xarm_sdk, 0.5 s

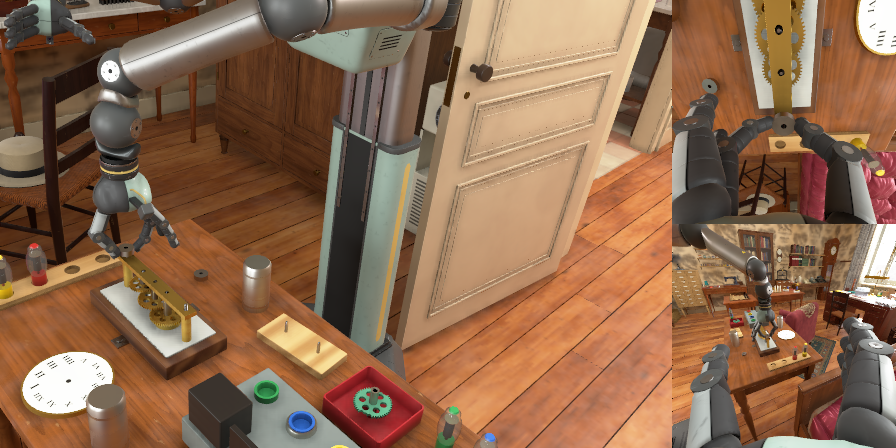R 536 -347 357, 41 91 -7, 91 -40 8, 126, tips 0 -75 145, 23 74 147, 0 74 147, -23 74 147. L 630 85 119, -1 -1 -100, 99 -13 -1, 21, tips 0 20 144, 23 -80 145, 0 -19 146, -23 -77 145. Base. Camera 1090 978 791, -64 -57 -52, -71 70 10
right.set_servo_cartesian([535.8, -347.0, 357.2, 130.2, -83.8, 115.8])
right.set_gripper_position(850)
right.move_thumb(0.0, -75.3, 145.1)
right.move_index(23.0, 73.6, 146.7)
right.move_middle(0.0, 73.6, 146.7)
right.move_ring(-23.0, 73.6, 146.7)
left.set_servo_cartesian([629.7, 84.7, 118.6, -179.7, 0.6, 82.8])
left.set_gripper_position(140)
left.move_thumb(0.0, 19.9, 144.4)
left.move_index(23.0, -79.7, 144.7)
left.move_middle(0.0, -18.6, 145.6)
left.move_ring(-23.0, -77.2, 145.5)
base.move(0.0, 0.0, 0.0)

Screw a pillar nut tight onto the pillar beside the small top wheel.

right.set_servo_cartesian([536.0, -347.1, 357.4, 129.9, -83.7, 116.1])
left.set_servo_cartesian([630.4, 85.3, 117.8, -180.5, 0.6, 23.2])
left.set_gripper_position(39)
left.move_thumb(0.0, 3.1, 137.7)
left.move_index(23.0, -79.4, 144.8)
left.move_middle(0.0, 7.0, 134.0)
left.move_ring(-23.0, -77.1, 145.5)
base.move(0.1, -0.2, 0.0)
